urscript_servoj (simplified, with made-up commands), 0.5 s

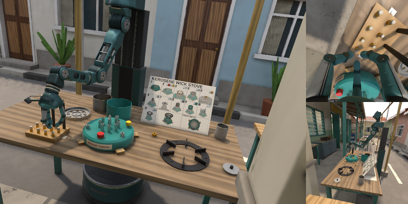R joints 7 28 80 9 -70 167, 597 -52 93, -1 0 -100, -100 -10 1, 22, tips 0 -19 152, 17 10 153, -17 10 153. Torso joints 704. Base. Camera 1279 621 595, -89 -26 -36, -32 94 12
servoj([0.1299, 0.4916, 1.4021, 0.1514, -1.2179, 2.9132])
rq_move(217)
set_thumb([0.000, -0.019, 0.152])
set_index([0.017, 0.010, 0.153])
set_middle([-0.017, 0.010, 0.153])
set_torso([0.704])
set_base([0.000, 0.000, 0.0000])

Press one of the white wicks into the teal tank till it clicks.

servoj([0.1244, 0.4906, 1.3531, 0.1331, -1.1646, 2.9376])
set_thumb([0.000, -0.020, 0.152])
set_index([0.017, 0.010, 0.152])
set_middle([-0.016, 0.010, 0.152])
set_base([0.000, 0.000, -0.0001])
